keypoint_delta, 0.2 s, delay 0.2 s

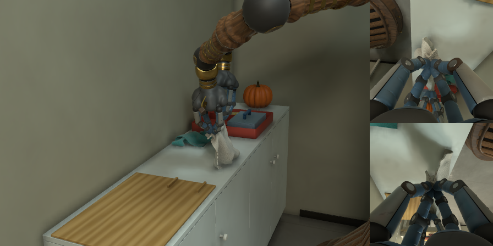R 127 454 1575, -8 96 -26, 50 -19 -85, 3, tips 0 -11 180, 15 3 179, 4 11 181, -5 1 181. L 81 456 1409, 7 96 27, -86 20 -46, 3, tips 0 10 179, 13 -2 178, -3 -13 179, -8 0 180. Base. Camera 1391, -1 29 96, 100 4 0

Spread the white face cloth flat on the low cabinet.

R515453472498498500490500506t500518489i476497485m496473482r527499484 L487453481512500500506502492t500484491i478502486m502522485r525500482 B500500500
